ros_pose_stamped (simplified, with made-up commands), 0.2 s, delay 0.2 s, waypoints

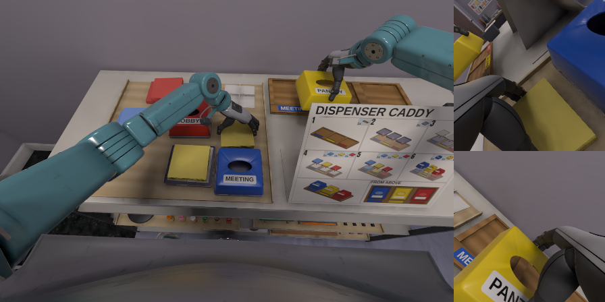R 634 -300 153, -1 0 -100, 100 0 -1, 96, tips 16 -24 116, 22 113 120, 5 114 120. L 521 -20 24, 0 4 -100, -7 100 4, 96, tips 16 19 118, 21 -109 122, 4 -108 124. Base. Camera 122 3 565, 51 2 -86, 4 -100 0
right_pose: {position: {x: 0.6344, y: -0.3002, z: 0.1531}, orientation: {x: -0.708, y: -0.707, z: 0.001, w: 0.003}}
right_gripper: {position: 0.0960}
right_thumb: {thumb_x: 0.0155, thumb_y: -0.0243, thumb_z: 0.1156}
right_index: {index_x: 0.0215, index_y: 0.1130, index_z: 0.1200}
right_middle: {middle_x: 0.0047, middle_y: 0.1140, middle_z: 0.1201}
left_pose: {position: {x: 0.5205, y: -0.0202, z: 0.0235}, orientation: {x: 0.037, y: -0.999, z: -0.018, w: 0.000}}
left_gripper: {position: 0.0960}
left_thumb: {thumb_x: 0.0155, thumb_y: 0.0194, thumb_z: 0.1185}
left_index: {index_x: 0.0212, index_y: -0.1087, index_z: 0.1220}
left_middle: {middle_x: 0.0043, middle_y: -0.1079, middle_z: 0.1243}
base: {forward: 0.0000, left: 0.0000, turn_left: 0.000}

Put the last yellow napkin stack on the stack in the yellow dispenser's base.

right_pose: {position: {x: 0.6346, y: -0.2996, z: 0.1543}, orientation: {x: -0.708, y: -0.707, z: 0.001, w: 0.003}}
right_thumb: {thumb_x: 0.0146, thumb_y: -0.0237, thumb_z: 0.1158}
right_index: {index_x: 0.0213, index_y: 0.1056, index_z: 0.1227}
right_middle: {middle_x: 0.0039, middle_y: 0.1119, middle_z: 0.1211}
left_pose: {position: {x: 0.5205, y: -0.0202, z: 0.0635}, orientation: {x: 0.039, y: -0.999, z: -0.019, w: -0.001}}
left_thumb: {thumb_x: 0.0153, thumb_y: 0.0160, thumb_z: 0.1195}
left_index: {index_x: 0.0212, index_y: -0.1045, index_z: 0.1241}
left_middle: {middle_x: 0.0043, middle_y: -0.1017, middle_z: 0.1263}
base: {forward: -0.0003, left: 0.0004, turn_left: 0.000}
